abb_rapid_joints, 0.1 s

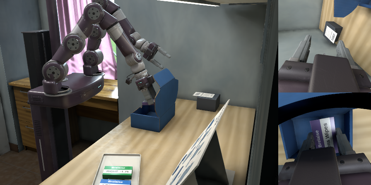R joints -24 38 -13 123 130 -14 -106, 495 -41 129, 43 -1 -90, -6 -100 -1, 54. L joints 8 12 -11 144 -32 -24 -69, 502 202 277, 83 -10 -54, -54 7 -84, 65. Torso joints 684. Base. Camera 797 -1186 535, -29 91 -30, 95 30 -2
T_ROB_R: MoveAbsJ [-23.9,38.1,-13.1,122.8,129.8,-14.0,-105.6], vmax, fine, tool0;
T_ROB_R: g_MoveTo 53.7;
T_ROB_L: MoveAbsJ [7.9,12.3,-11.0,143.5,-31.6,-24.4,-68.9], vmax, fine, tool0;
T_ROB_L: g_MoveTo 64.8;
Set_torso [684.3];
Set_base [0.0,0.0,0.0];

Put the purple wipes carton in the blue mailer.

T_ROB_R: MoveAbsJ [-28.3,43.7,-14.3,112.0,150.6,-23.2,-120.0], vmax, fine, tool0;
T_ROB_R: g_MoveTo 44.1;
T_ROB_L: MoveAbsJ [8.0,12.4,-11.0,143.5,-31.9,-24.5,-68.7], vmax, fine, tool0;
Set_base [0.1,0.0,0.0];
